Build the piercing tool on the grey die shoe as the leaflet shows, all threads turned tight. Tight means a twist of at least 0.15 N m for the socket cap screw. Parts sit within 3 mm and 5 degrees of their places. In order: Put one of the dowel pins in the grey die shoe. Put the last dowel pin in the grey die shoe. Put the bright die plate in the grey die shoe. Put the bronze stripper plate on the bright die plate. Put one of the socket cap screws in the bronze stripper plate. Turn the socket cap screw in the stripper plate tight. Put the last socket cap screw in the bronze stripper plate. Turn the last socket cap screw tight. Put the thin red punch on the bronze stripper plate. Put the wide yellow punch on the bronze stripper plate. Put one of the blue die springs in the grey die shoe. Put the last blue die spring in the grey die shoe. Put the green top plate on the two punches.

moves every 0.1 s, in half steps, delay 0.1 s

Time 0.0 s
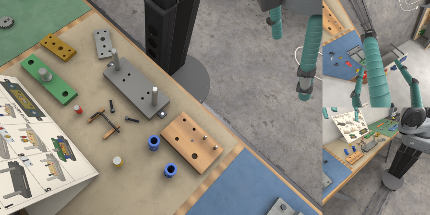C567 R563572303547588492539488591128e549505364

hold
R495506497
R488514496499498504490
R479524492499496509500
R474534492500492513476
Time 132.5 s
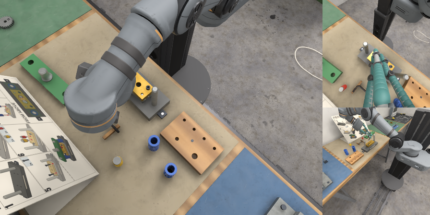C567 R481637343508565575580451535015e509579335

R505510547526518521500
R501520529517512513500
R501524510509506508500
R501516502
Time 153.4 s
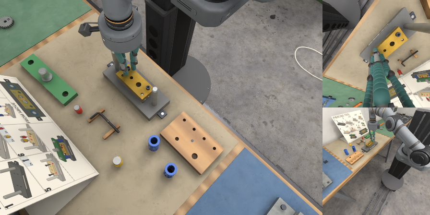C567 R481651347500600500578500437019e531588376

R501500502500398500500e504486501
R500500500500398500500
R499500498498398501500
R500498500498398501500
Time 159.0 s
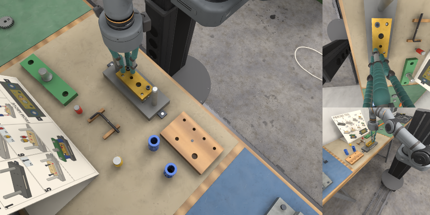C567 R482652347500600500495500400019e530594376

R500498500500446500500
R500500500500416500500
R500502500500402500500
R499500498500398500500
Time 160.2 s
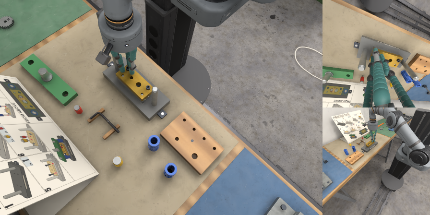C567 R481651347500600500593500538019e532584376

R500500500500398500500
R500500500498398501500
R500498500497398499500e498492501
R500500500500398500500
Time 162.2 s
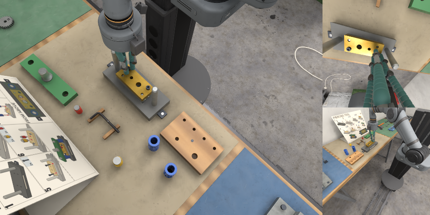C567 R482651347500600500400500494012e533575375

R500502500500606500500
R500502500500608500500
R500502500500608500500
R499502498502610499500e501516502
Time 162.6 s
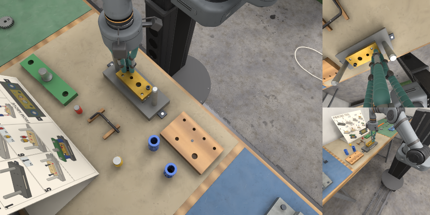C567 R482651347500600500426500568012e533577375

R500502500502610499500
R500502500500608500500
R500502500500608500500
R500502500500610500500e496512501
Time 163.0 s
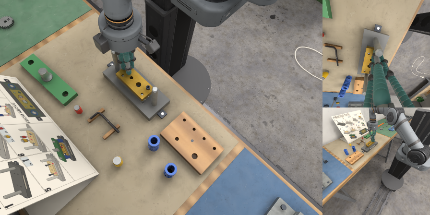C567 R482652347500600500500500600012e533579376

R500502500502610499500
R500500500502610499500e498518501
R500500500502610499500
R500500500501608502500
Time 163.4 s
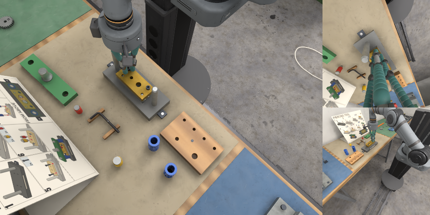C567 R482652347500600500574500567012e532583376

R500500500501608502500
R500500500502610499500e495516497
R500500500502610499500
R500500500500608500500
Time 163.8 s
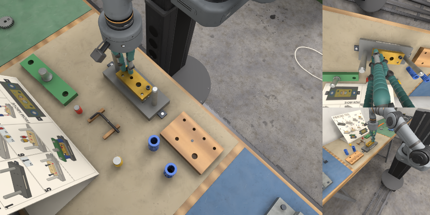C567 R482652347500600500600500492012e532586376

R500500500500608500500e496520501
R500500500502610499500
R500500500502610499500
R500500500500608500500
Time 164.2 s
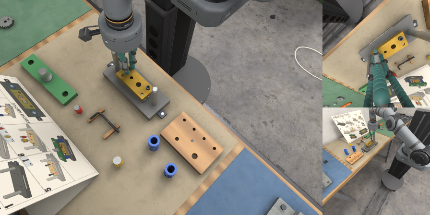C567 R482652347500600500561500421012e531590376

R500500500500608500500e494526500
R500500500502602499500
R500500500502564499500
R500500500500522500500
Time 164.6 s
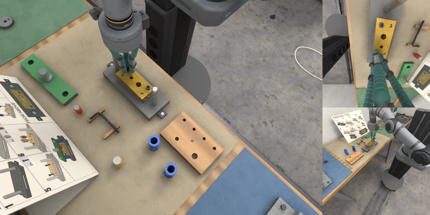C567 R482652347500600500498500400012e530594376

hold
hold
R500500500500504500510
R500500500500506500507
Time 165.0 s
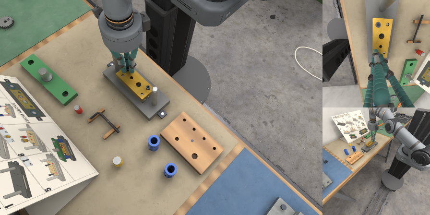C567 R482652347500600500496500400013e530594376

R500500500500498500500
R500498500500482500500
R500498500500446500500
R500500500500414500500
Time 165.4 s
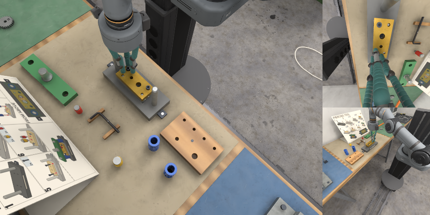C567 R481651347500600500514500401019e530593376

R500500500500400500500e507486502
R499498498498398501500
R500500500498398501500
R500500500500398500500
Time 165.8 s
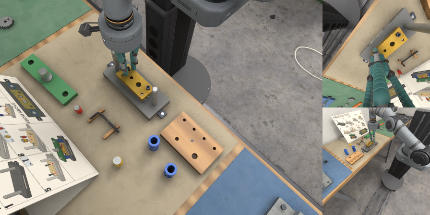C567 R482651347500600500578500438019e531589376

R500500500500398500500
R499500498498398501500
R500500500498398501500e503490503
R501498502500400500500
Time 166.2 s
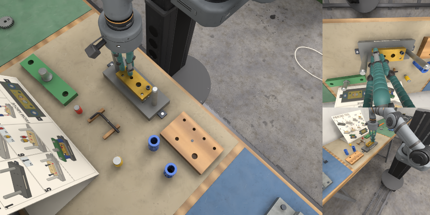C567 R482651347500600500599500510019e532585376

R500500500500398500500
R499500498500398500500
R500500500500398500500
R501500502497398499500e499492503
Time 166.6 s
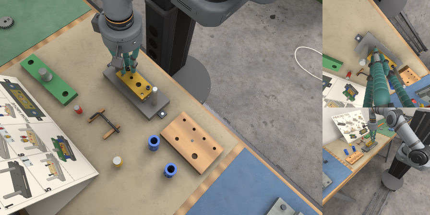C567 R482651347500600501564500577019e532581376

R500500500497398499500
R500500500500398500500
R500500500500398500500
R500500500500398500500e501492497
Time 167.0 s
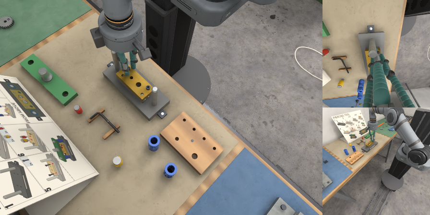C567 R482652347500600500493500600019e533579375

R500500500498398501500
R500500500498398501500
R500498500500398500500
R500500500500398500500e499496498
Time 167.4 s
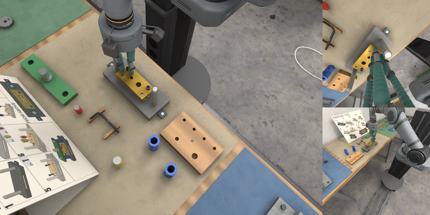C567 R482651347500600500425500566019e533577375

R500500500500398500500
R500500500500398500497
R500500500500398500500
R500500500500406500481
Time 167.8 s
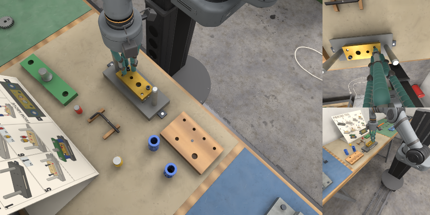C567 R482651347500600500400500495016e533575375

R498500501500446500500
R500500500500488500500
R500500500500510500500e498506501
R500500500500522500500e499510503
